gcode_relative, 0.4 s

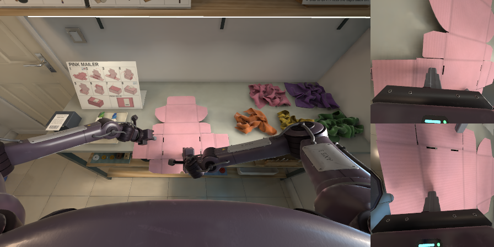R 411 5 864, 56 21 -80, 82 1 58, 0. L 502 178 887, 33 -40 -85, -4 -91 42, 0. Base. Head 0 54. Camera 129 1 1561, 58 0 -82, 0 -100 0

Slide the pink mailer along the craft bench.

T1 G91 G1 X-0.1 Y0.6 Z0.4
T2 G91 G1 X55.1 Y49.1 Z29.3 A-22.0 B2.0 C12.3 S36.4
